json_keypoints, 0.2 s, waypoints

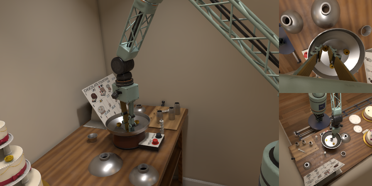R 740 -193 125, 0 0 -100, 89 -46 0, 25. Camera 286 708 665, 37 -87 -33, -93 -36 -7
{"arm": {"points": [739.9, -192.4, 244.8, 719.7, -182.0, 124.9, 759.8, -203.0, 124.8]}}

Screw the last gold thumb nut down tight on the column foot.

{"arm": {"points": [739.9, -192.4, 244.9, 728.2, -179.6, 124.9, 751.1, -205.2, 124.8]}}
